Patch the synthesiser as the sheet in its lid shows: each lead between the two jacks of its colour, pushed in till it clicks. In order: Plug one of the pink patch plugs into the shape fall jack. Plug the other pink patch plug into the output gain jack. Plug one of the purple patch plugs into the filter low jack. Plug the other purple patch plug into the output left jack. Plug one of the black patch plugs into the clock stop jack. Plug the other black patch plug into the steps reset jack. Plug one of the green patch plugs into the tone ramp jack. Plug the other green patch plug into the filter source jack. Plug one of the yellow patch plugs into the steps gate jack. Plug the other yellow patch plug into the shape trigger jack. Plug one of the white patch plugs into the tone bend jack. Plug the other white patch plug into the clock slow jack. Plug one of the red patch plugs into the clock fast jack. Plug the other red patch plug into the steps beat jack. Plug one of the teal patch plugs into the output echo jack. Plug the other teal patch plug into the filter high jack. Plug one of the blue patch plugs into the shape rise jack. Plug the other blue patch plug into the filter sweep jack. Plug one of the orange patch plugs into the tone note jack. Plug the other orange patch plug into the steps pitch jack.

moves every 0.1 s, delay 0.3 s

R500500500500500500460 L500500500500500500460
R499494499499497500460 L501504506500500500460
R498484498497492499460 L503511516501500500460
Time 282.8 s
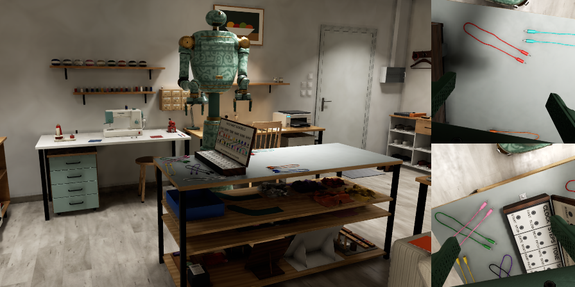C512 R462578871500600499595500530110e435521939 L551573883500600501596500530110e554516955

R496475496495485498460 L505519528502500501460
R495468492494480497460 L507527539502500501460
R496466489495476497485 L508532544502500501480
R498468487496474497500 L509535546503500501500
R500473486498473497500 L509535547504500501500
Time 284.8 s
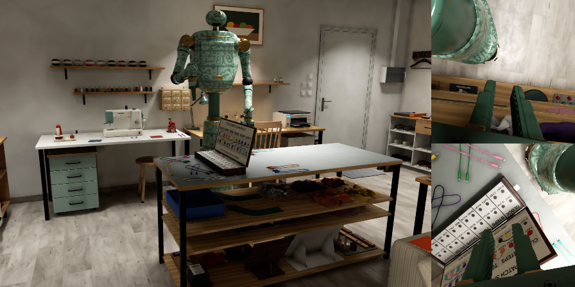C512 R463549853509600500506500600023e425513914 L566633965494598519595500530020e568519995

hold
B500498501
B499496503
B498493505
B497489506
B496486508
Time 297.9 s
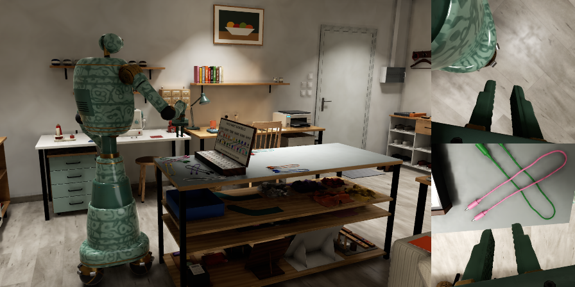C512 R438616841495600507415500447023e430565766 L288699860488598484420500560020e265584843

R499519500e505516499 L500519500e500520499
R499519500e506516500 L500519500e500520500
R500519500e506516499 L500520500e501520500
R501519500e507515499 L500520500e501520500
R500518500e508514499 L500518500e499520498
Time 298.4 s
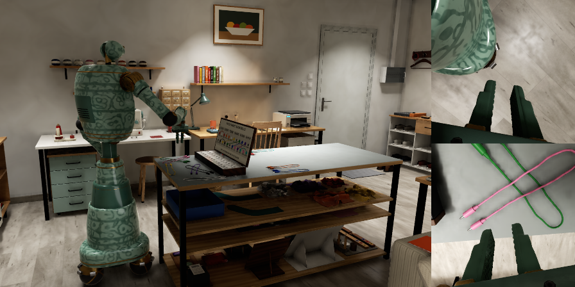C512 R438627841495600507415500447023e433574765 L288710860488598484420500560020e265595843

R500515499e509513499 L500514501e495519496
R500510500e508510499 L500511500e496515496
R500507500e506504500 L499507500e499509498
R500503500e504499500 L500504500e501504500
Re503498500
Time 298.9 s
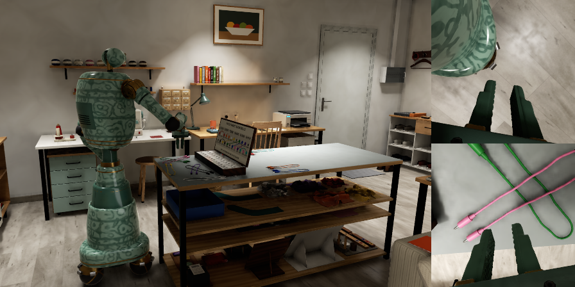C512 R438636841495600507415500447023e437581765 L288719860488598484420500560020e264605841

hold
hold
R506487502500493500500
R514473504500485499500
R521462505499478499500
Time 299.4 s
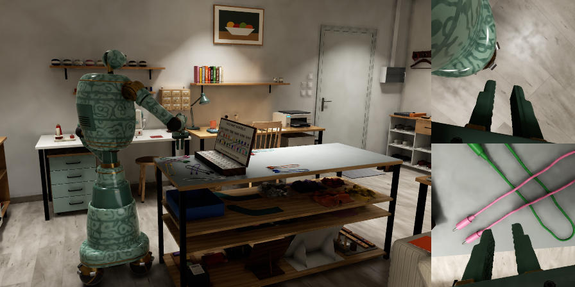C512 R438636841495600507415500447023e439580765 L288720860488598484420500560020e264606841

R525457505499473499500
R528457504499471499500
R528461503498471498500
R528467501498471496500
R527475498498470495500e505490508
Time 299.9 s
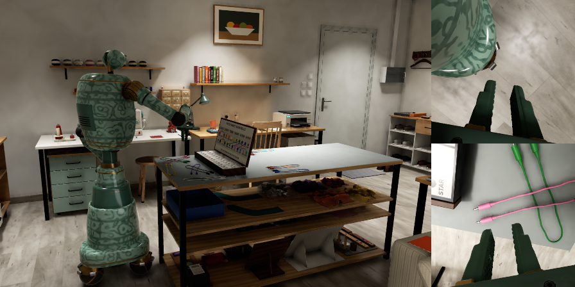C512 R450616844495600504445500417023e446570770 L288720860488598484420500560020e264606841

R526487493498471494500e500498502
R526500489499472492500e497506494
R524519483500472489500
R520536479501474486500
R509543481503475484500
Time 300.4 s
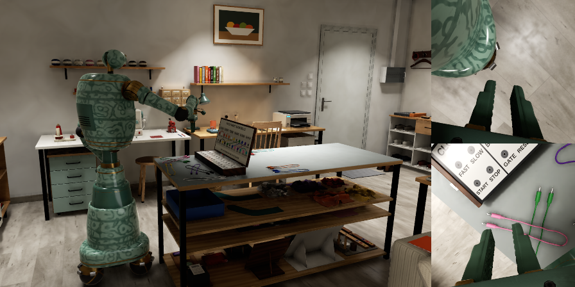C512 R465606842504600500497500400023e449566772 L288720860488598484420500560020e264606841

R498544486505476482500
R486539494507477481500
R475532501509477481500
R466526507511477482500
R459522512513478483500
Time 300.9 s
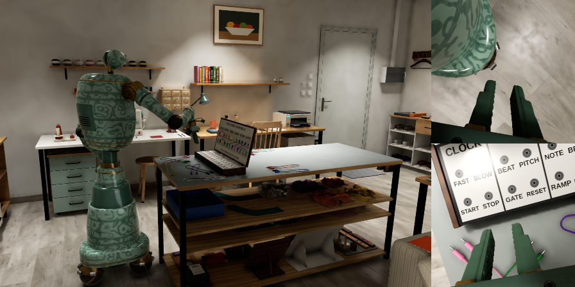C512 R468627834531594514543500410023e439577754 L288720860488598484420500560020e264606841

R454518517515479484500
R451515519516480485500e473515484
R456510517514483489500e475514488
R465506514510487493500
R480504508506493496500
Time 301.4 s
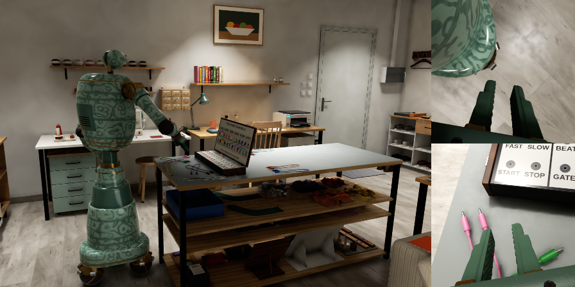C512 R446639840546573551575499434023e427584742 L288720860488598484420500560020e264606841

hold
R499500500
hold
R501500502
R507505509
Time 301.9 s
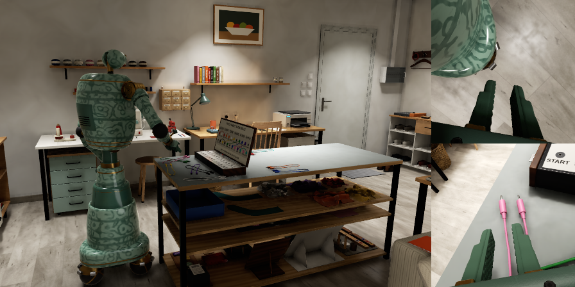C512 R437640844544564563582500443023e422587740 L288720860488598484420500560020e264606842

R513510517500501500500
R516513523500502500500
R517514525500502500500
R514514520
R510514514
R506512508
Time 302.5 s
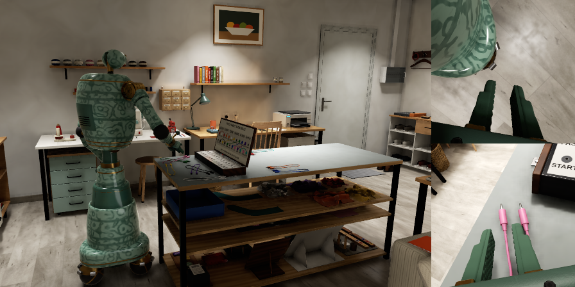C512 R443645852545564562581500441023e422591750 L288720860488598484420500560020e264606842

R503509504
R501506501
R500504500
R500504500
R500504500
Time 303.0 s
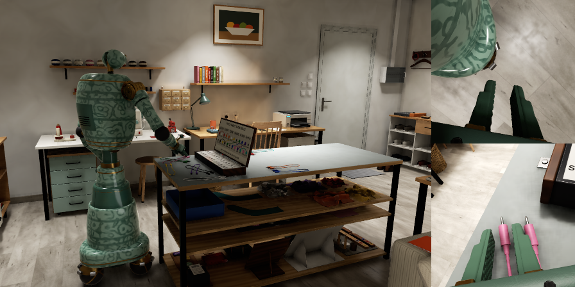C512 R447652858545564562581500441023e422593755 L288720860488598484420500560020e264606842

R500504500
R500506500500500500477
R500505499
R500503499
R500502499
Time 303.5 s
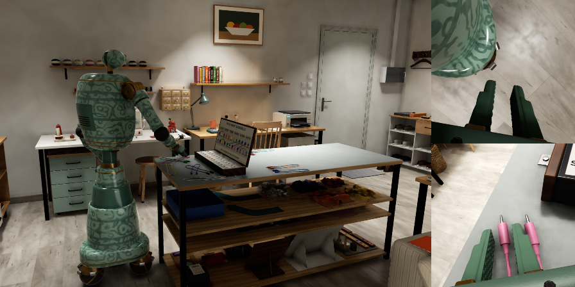C512 R447652858546563562581500441022e421594755 L288720860488598484420500560020e264606842

L500499500
hold
hold
hold
R502490499498503501500
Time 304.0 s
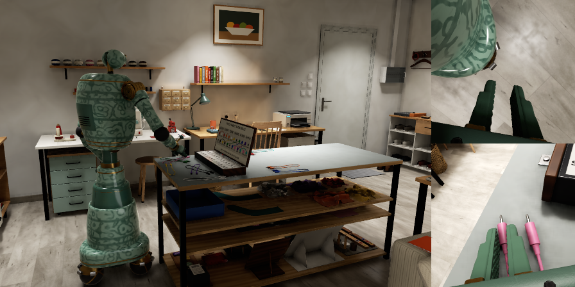C512 R447652858546563563581500441010e421594755 L288720860488598484420500560020e264606841

R505479501496508503500
R509473504494516505500
R512474506492523507500
R514479507492526509500
R515483507492527511500
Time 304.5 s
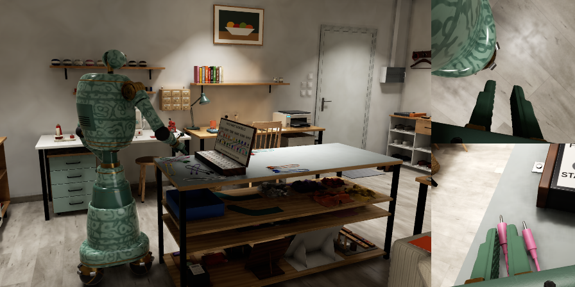C512 R449645859550568553573500431010e421594758 L288720860488598484420500560020e264606841

R515487506493528512500
R514489506495529512500
R512489506496529511500
R511488506497529511500
R509487506499529510500
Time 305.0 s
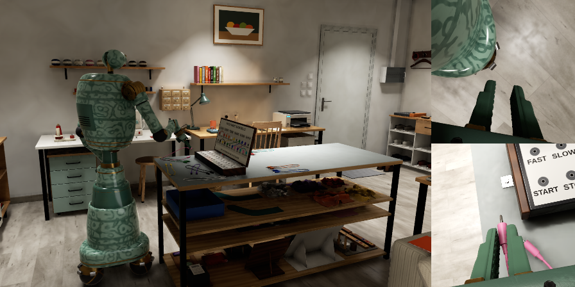C512 R457637862551584517530501405010e413600783 L288720860488598484420500560020e264606841

R507487505500529510500
R506487505501529509500
R505486505502529509500
R504486505503529508500
R502486505504529506500
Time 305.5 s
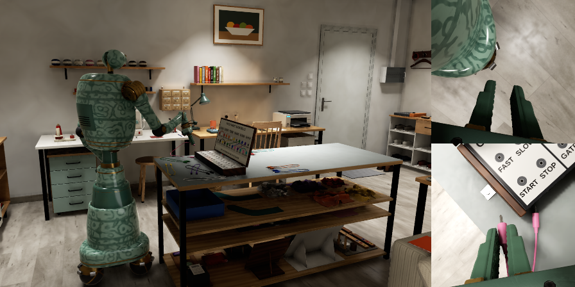C512 R462630865535593491476500403010e407594808 L288720860488598484420500560020e264606841

R501486503504530505500
R501486500505530506500
R501489494506529506500
R502493488507528505500
R502496481508528504500
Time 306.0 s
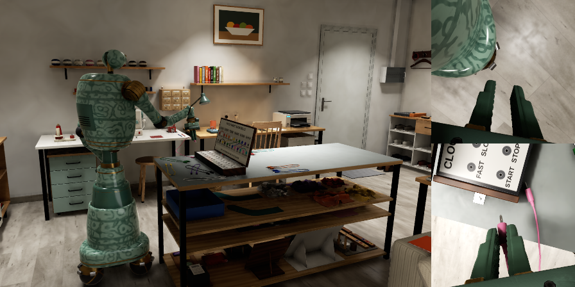C512 R463623867514598485427500431010e407583823 L288720860488598484420500560020e264606841

R502499474509529504500
R503504465510529503500
R503508458510527502500
R504512449511526501500
R504515443512526500500
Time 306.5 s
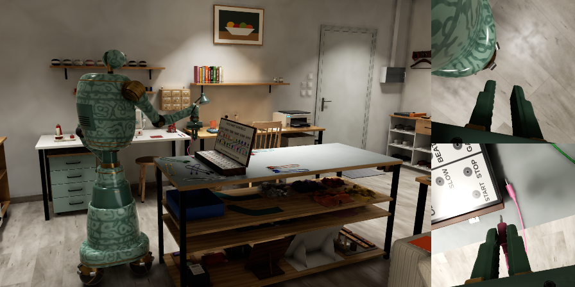C512 R464622855500600499402500479010e402585824 L288720860488598484420500560020e264606841

R507515440513526499500
R512513441513526497500
R517510443513526495500
R521506446512526494500
R527500450512526493500
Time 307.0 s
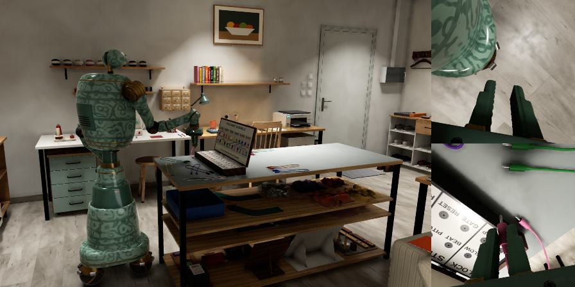C512 R469629824506597522404499529010e395595813 L288720860488598484420500560020e264606841

R533495454511527491500
R539490458510527490500
R543489462509526489500
R545495465508526488500
R542503468507525488500
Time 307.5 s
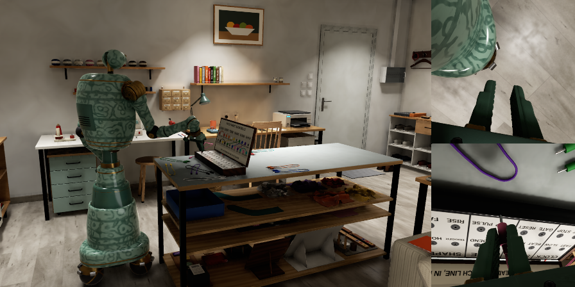C512 R485629798534588534430499572010e400600802 L288720860488598484420500560020e264606841

R529513478504517491500
R514519489501508495500
R504514497500503497500
hold
hold
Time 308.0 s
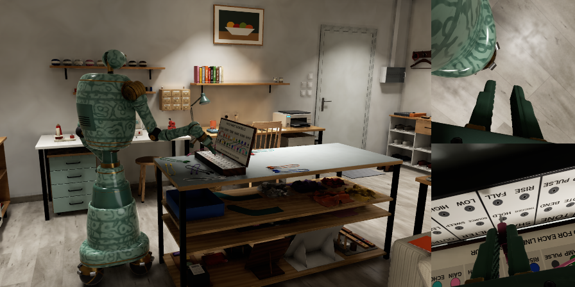C512 R503632784559576526460499592010e403602793 L288720860488598484420500560020e264606841

hold
R500500501
hold
R500500501
R501500501
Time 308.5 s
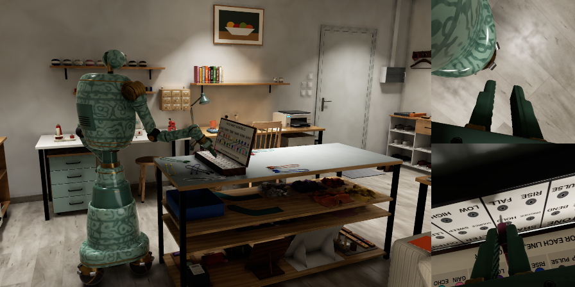C512 R503633784560576526461500592010e402602792 L288720860488598484420500560020e264606841

R500499501
hold
hold
R500500500
hold
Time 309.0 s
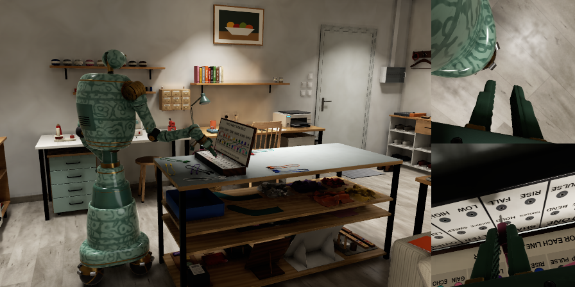C512 R504633784560576526461500592010e402602792 L288720860488598484420500560020e264606841

hold
R490496498500498500500
R479492496500496500500
R471489495500493500500
R466488494500492501500
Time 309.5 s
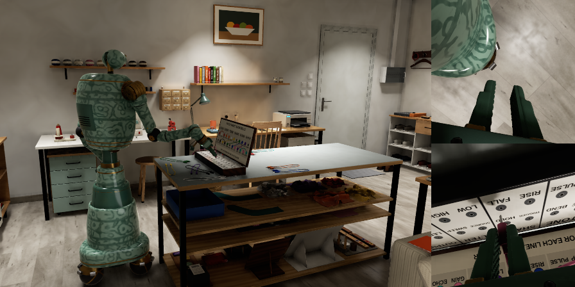C512 R502633784560576527460500592010e401603793 L288720860488598484420500560020e264606841

R464487493500491501500
R464487493501490500500e483504499
R464487492501490500500
R464487492500489501500
R463487491500487501500
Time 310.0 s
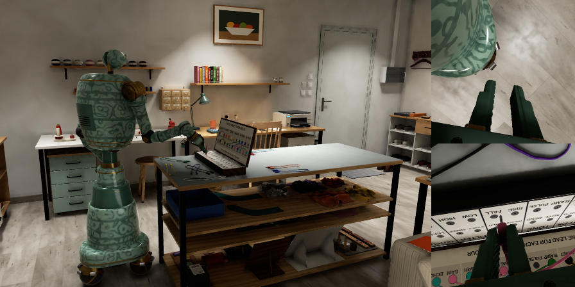C512 R484626780555576535447500585010e391605792 L288720860488598484420500560020e264606841

R463487490501485500500
R464486489501484500500
R465486488500484501500e478505454
R465485487500484501500e472502439
R466484485501484500500
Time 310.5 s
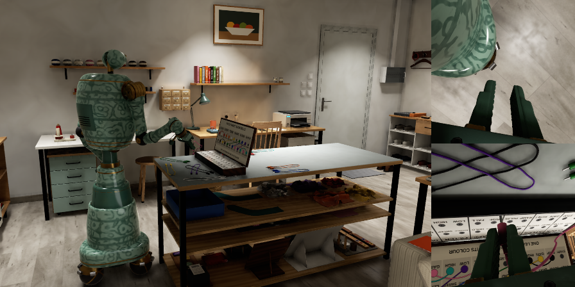C512 R464619775545576547428500569010e383608782 L288720860488598484420500560020e264606841

R468482482502484501500
R471480480501484501500
R474481481501485500500
R477483483501486500500e488482460
R483487487501489500500e491485470
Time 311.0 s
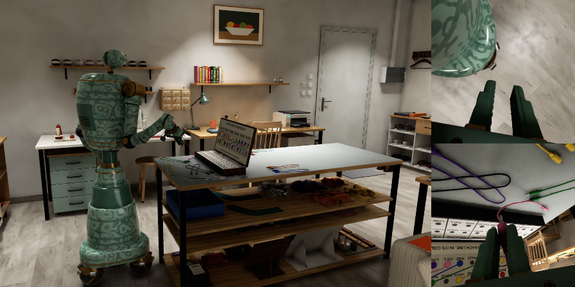C512 R447610766529577558411500545010e370604749 L288720860488598484420500560020e264606841

R489492492500493500500e493487478
R495496496
hold
hold
hold
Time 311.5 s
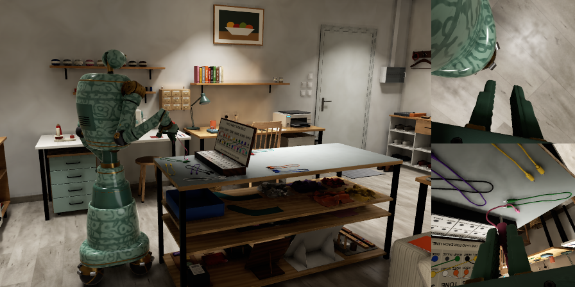C512 R439604760519576562404500529010e365597734 L288720860488598484420500560020e264606841

hold
hold
R499500499
hold
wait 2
R503497503498499501500
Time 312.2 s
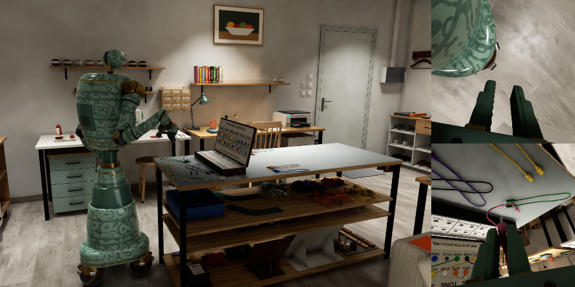C512 R438604760519576562404500529010e365597734 L288720860488598484420500560020e264606841

R506498508496498502500
R511519514492497503500
R514542518490496503500e514515523
R516553519489497503500e513520536
R518554518489498502500e513518537
R528545514491502502500e521514533
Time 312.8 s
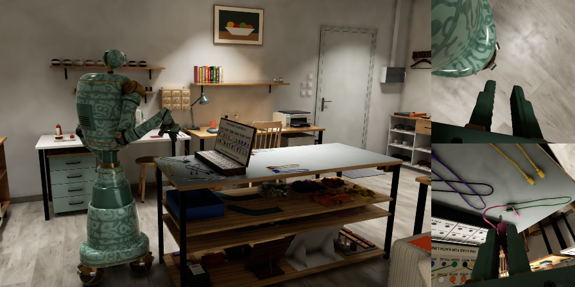C512 R442610764514582556403499526010e371599737 L288720860488598484420500560020e264606841

R538528508494507501500e530510528
R541495497500513498500e530502510
R538469487506519496500e525497495
R528473484507524495500e511500504
R520490488506527496500e500506524
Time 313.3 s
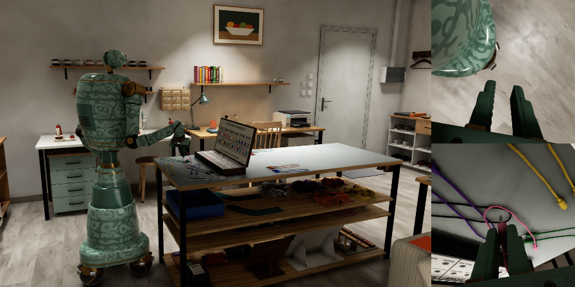C512 R457631772513589544405498531010e383606751 L288720860488598484420500560020e264606841

R530500503505528495500e506508541
R544503517504527495500e518506549
R553502525503524496500e526501547
R556502529503522495500e528496540
R553509528502520495500e523495532
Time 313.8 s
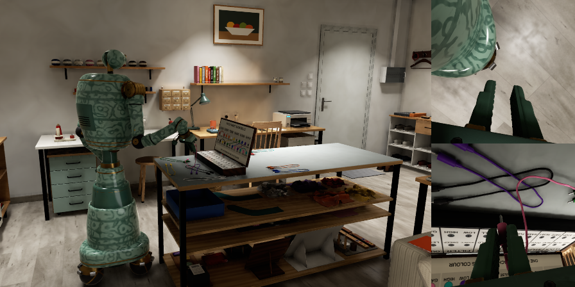C512 R475623768540582541429499570010e390607765 L288720860488598484420500560020e264606841

R546517525501517495500e517495524
R530521516500511496500e508497513
R513521508e500499504
R503514503500501499500
hold
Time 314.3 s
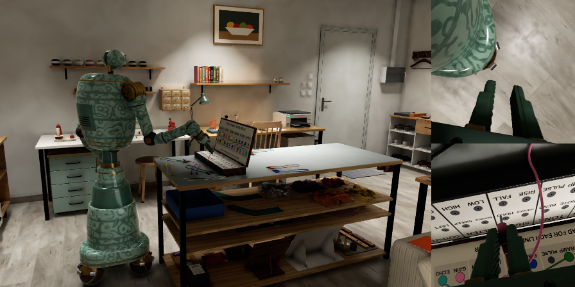C512 R502628783558577527459499591010e401605780 L288720860488598484420500560020e264606841

hold
hold
hold
R500500500
R501501501
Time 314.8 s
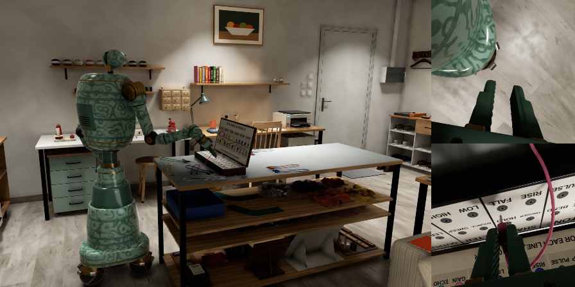C512 R504633784560576526461500592010e400605780 L288720860488598484420500560020e264606841

R502502502
R503503503
R503503503
R502503502
R500505501
R500505500
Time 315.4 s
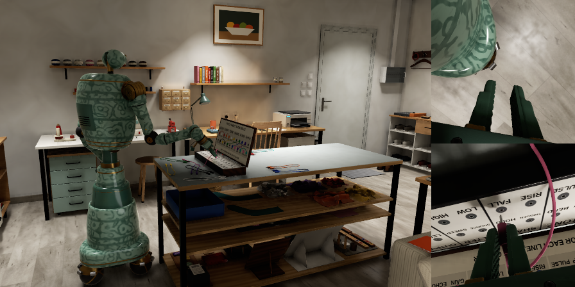C512 R505634785560576526461500592010e401605780 L288720860488598484420500560020e264606841

R500505500
R500505500
R499505500
R499507500
R500507500
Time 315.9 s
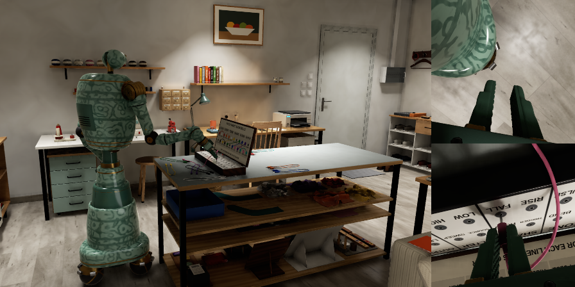C512 R505637785560576526461500592010e401605780 L288720860488598484420500560020e264606841

R500508500
R500507500
R500509500
R500511500
R500513500
